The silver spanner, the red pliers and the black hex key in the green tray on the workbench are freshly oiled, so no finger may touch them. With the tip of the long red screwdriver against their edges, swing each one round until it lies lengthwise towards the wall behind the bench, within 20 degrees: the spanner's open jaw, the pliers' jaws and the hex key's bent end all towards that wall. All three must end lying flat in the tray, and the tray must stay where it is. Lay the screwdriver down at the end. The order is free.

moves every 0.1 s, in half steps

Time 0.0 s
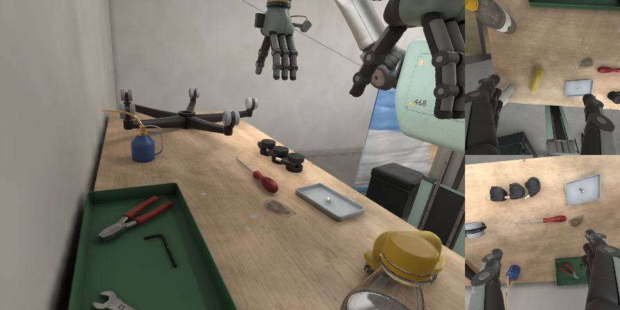C520 R525508441500600501535501406126t500425645i523574647m500574647r477574647e576434497 L556508344500600500465500594126t500576645i523426647m500426647r477426647e633435338

R502498501 L502498501
R503502499500502500500t500503500i500496500m500496500r500496500
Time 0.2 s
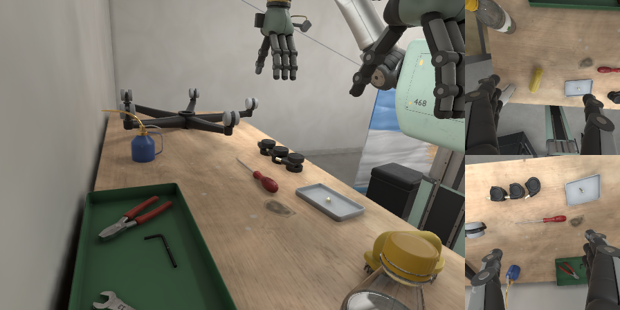C520 R524508441500600501535501406126t500425645i523574647m500574647r477574647e576434497 L556507344500600500465500594126t500576645i523426647m500426647r477426647e633435338

R505506496500506500500t500507500i500493500m500493500r500493500
R506514490501516503500t500510500i500490500m500490500r500490500
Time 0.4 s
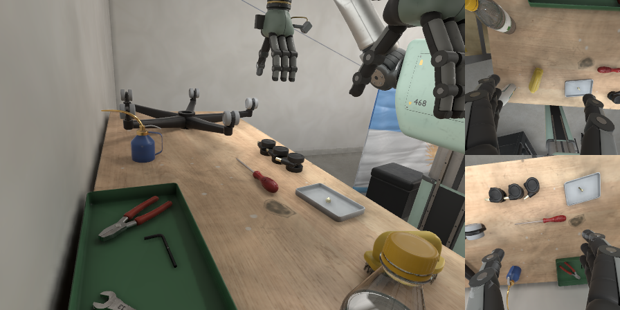C520 R525509440500600501532501405121t500429645i523568647m500568647r477568647e575434497 L556507344500600500465500594126t500576645i523426647m500426647r477426647e633435338

R506524482501524503500t500511500i500490500m500490500r500490500e486510492
R509534477501530503500t500509499i500490499m500490499r500490499e489508487
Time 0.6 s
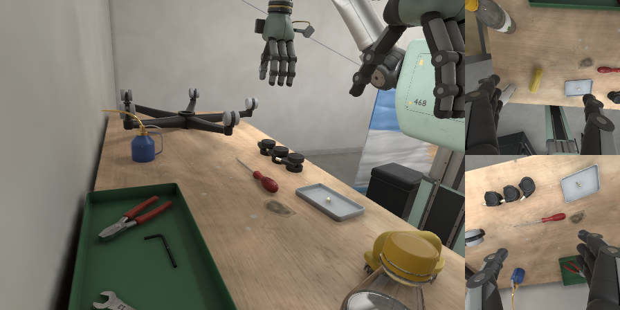C520 R525513438499600501522502403109t500436646i523562647m500562647r477562647e574435496 L556507344500600500465500594126t500576645i523426647m500426647r477426647e633434338

R510536476502534504500t500507499i500489499m500489499r500489499e487510483
R508538475502536504500t500506500i500489500m500489500r500489500e481516482
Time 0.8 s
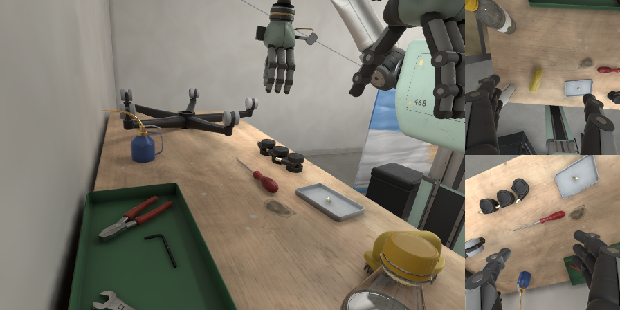C520 R526517435497600503509503400098t500439645i523555646m500555646r477555646e573436495 L556507344500600500465500594126t500576645i523426647m500426647r477426647e633435338

R509538473500536504500t500506500i500489500m500489500r500489500e476520481
R509538473500536504500t500507500i500489500m500489500r500489500e476520481
